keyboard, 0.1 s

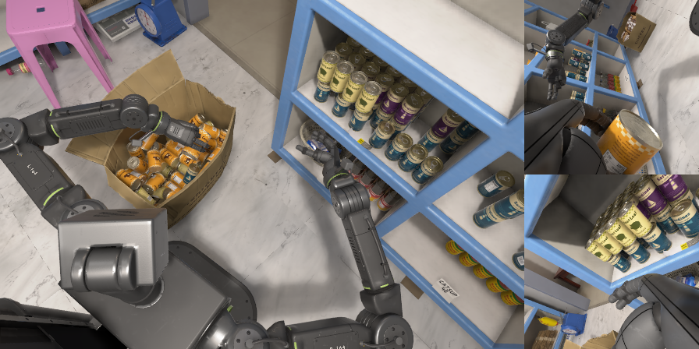R 171 699 457, -78 10 62, 61 36 71, 72, tips 13 -3 104, 20 81 105, 5 82 105, -8 33 55, -18 33 49. L -143 826 517, 35 88 32, -86 16 49, 47, tips 12 -10 105, 20 -69 105, 5 -70 105, -8 -36 47, -18 -35 43. Base. Camera 1364, 6 89 45, 100 -7 0

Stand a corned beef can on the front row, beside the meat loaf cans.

R> a17 f1 s4 k1 q2 j5 L> d16 r20 s9 i2 e5 l2 x15
